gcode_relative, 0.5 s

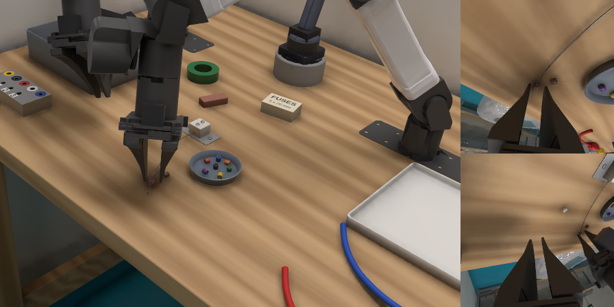R 406 -100 63, 24 41 -88, -48 84 26, 14. L 453 74 15, 31 24 -92, -66 76 -2, 20. Camera 956 615 556, -65 -52 -56, -67 74 9

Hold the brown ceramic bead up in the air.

T2 G91 G1 X-0.1 Y-0.2 Z25.5 A0.3 B-0.2 C-4.5 S16.8
